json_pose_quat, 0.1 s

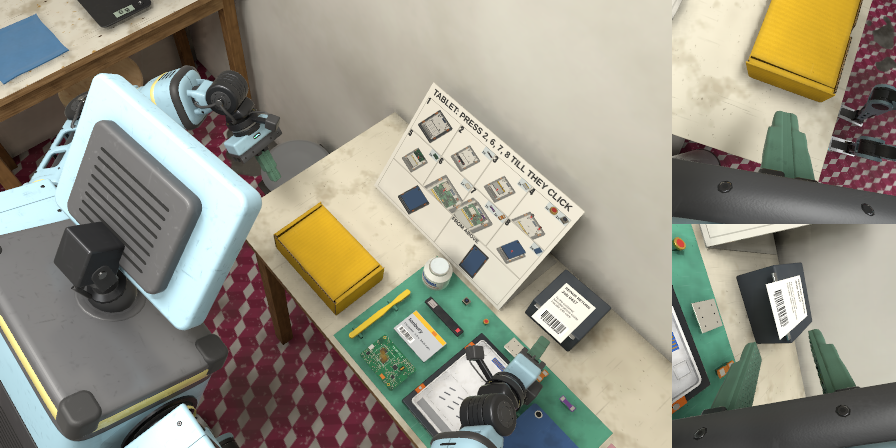R 678 -446 127, 89 13 -43, 43 1 90, 46. L 530 183 153, 6 -55 -83, -99 -13 1, 0. Base. Camera 146 -500 1261, 32 39 -86, 77 -64 0
{"right": {"position": [0.678, -0.446, 0.127], "rotation": [0.339, 0.567, 0.626, 0.414], "gripper": 0.046}, "left": {"position": [0.530, 0.183, 0.153], "rotation": [0.194, 0.721, -0.630, 0.213], "gripper": 0.000}, "base": [0.000, 0.000, 0.000]}

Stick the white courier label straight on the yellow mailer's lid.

{"right": {"position": [0.684, -0.444, 0.124], "rotation": [0.339, 0.568, 0.625, 0.414]}}
